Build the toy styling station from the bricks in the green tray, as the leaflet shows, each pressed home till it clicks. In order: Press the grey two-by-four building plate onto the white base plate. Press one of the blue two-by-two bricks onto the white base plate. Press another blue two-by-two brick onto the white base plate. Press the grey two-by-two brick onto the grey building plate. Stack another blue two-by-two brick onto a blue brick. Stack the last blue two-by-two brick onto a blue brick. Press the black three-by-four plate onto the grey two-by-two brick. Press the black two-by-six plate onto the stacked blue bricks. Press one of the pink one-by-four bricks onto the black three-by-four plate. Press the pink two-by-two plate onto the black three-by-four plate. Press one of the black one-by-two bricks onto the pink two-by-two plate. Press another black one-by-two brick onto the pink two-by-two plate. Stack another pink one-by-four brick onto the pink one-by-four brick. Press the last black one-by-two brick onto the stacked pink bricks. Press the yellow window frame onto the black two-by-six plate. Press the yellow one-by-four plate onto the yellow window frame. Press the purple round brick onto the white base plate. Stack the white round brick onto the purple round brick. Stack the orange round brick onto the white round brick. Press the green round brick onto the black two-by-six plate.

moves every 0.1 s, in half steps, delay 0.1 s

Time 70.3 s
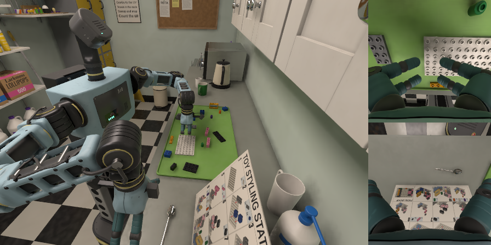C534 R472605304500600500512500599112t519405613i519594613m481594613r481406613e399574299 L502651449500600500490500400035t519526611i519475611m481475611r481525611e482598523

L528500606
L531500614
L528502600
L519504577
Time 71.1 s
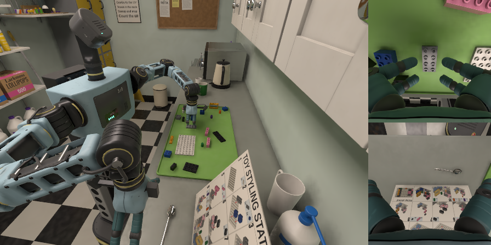C534 R472605304500600500512500599112t519405613i519594613m481594613r481406613e399574299 L509652473500600500490500400037t519527612i519473611m481473611r481526611e468585537

L498508500
L498518500
L498530502498502500500
L498538502
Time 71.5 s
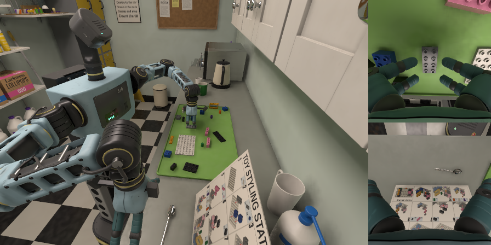C534 R472605304500600500512500599112t519405613i519594613m481594613r481406613e399574299 L509653473500600500491500400037t519527612i519473611m481473611r481526611e468585537

L498536502
L498530500500500498500
L498518500
hold
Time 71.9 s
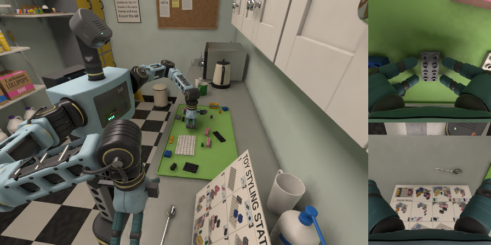C534 R472605304500600500512500599112t519405613i519594613m481594613r481406613e399574299 L509660473500600500490500401037t519527612i519473611m481473611r481526611e469587536

hold
hold
Lt500497498i500504498m500504498r500496498
Lt500491498i500510498m500510498r500490498
Lt500491498i500510498
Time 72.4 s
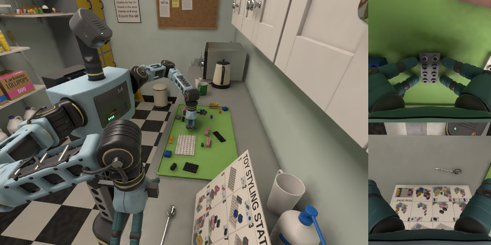C534 R472605304500600500512500599112t519405613i519594613m481594613r481406613e399574299 L509660473500600500490500401035t519525611i519475610m481474611r481525610e469587536

Li500506499m500506499r500494499
Lt500499499i500501499m500501499r500499499
Lt500499498i500503498m500503497r500497498
Lt500498498i500503498m500504497r500497498
Lt500497499i500504498m500505498r500496498
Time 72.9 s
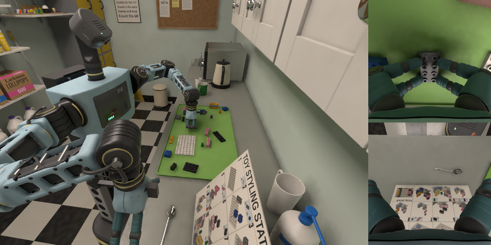C534 R472605304500600500512500599112t519405613i519594613m481594613r481406613e399574299 L509660473500600500490500401021t519518608i519482608m481482608r481518608e469587536

Lt500497499i500504498m500505498r500496498
Li500505498r500495498
Lt500496498i500506497m500506497r500494497
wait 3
L500500500
L498488500
L496472492
L490454467
L484448437
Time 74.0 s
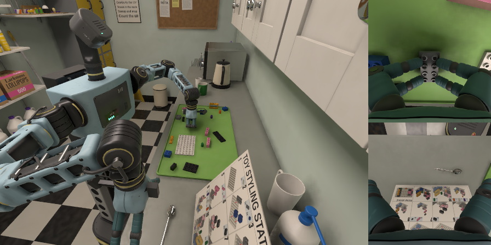C534 R472605304500600500512500599112t519405613i519594613m481594613r481406613e399574299 L508657472500600500490500401020t519518608i519482609m481482608r481518608e469586536

L474456400
L469472378
L467492372e579572412
L471506386500498500500
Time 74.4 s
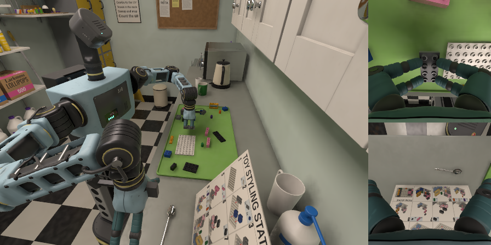C534 R472605304500600500512500599112t519405613i519594613m481594613r481406613e399574299 L504651453500600500490500401020t519518608i519482609m481482608r481518608e480597526

L479520421
L487528455
L493524484
hold
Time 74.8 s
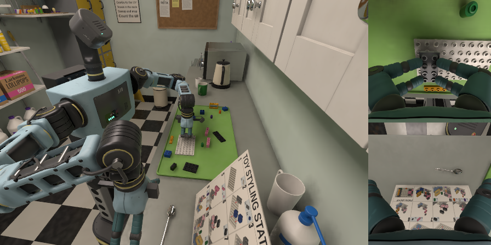C534 R472605304500600500512500599112t519405613i519594613m481594613r481406613e399574299 L501654442500600501491501400020t519518608i519482609m481482608r481518608e486603517

hold
hold
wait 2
L498504500498502500500
L500508500
